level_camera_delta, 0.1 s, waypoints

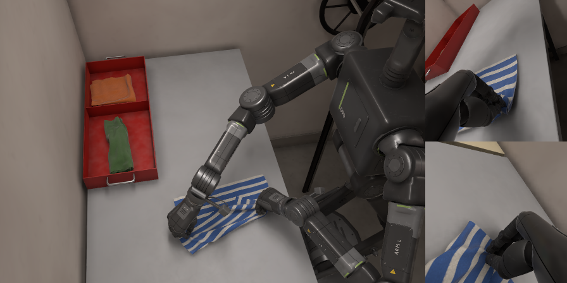R -86 1218 574, -1 100 -1, -74 -2 -68, 0, tips 16 33 124, 21 46 124, 4 46 125, -13 47 121, -28 49 109. L 192 1212 670, -8 99 10, 61 12 -78, 0, tips 14 -52 121, 23 -55 127, 2 -52 127, -13 -47 121, -28 -49 109. Base. Camera 1234, 0 79 62, 100 0 0

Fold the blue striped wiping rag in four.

R504488511500500500501t505542478i496479488m501490494r500500500l500501500 L499501500501499500500t506469479i495528487m503514492l500500500 B500500500
